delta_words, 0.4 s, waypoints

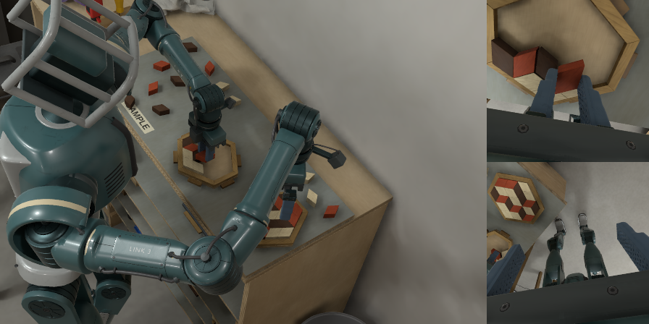R 179 1131 853, 0 100 0, -3 0 -100, 110. L 18 1453 1211, 0 100 1, 57 1 -82, 26. Base. Camera 1527, 6 77 63, 100 -8 0

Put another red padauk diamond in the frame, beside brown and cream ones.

R right 0 L right 1 down 17 near 1 tipaway 0 close 5 B500500500
